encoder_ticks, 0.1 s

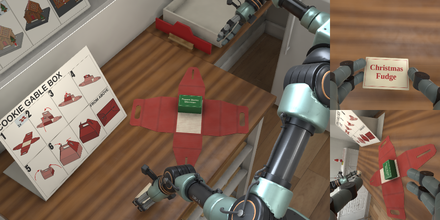R joints 23 11 74 70 -88 78, 569 -123 1066, 14 85 -50, 27 -52 -81, 69, tips 0 -44 146, 12 42 146, -12 42 146. L joints -39 60 107 32 -34 123, 374 470 939, 50 3 -87, 6 -100 -1, 64, tips 0 44 145, 12 -37 147, -12 -38 147. Torso joints 906. Base. Camera -205 1026 2280, 44 -48 -76, -74 -67 0
2307,2178,2885,2843,1044,2941,69,0,-44,146,12,42,146,-12,42,146,1606,2735,3266,2412,1662,3452,64,0,44,145,12,-37,147,-12,-38,147,906,0,0,2048

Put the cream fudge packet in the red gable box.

2307,2178,2886,2844,1044,2941,70,0,-44,146,12,43,146,-12,43,146,1657,2674,3309,2456,1591,3292,50,0,30,144,12,-26,145,-12,-27,146,906,0,0,2048
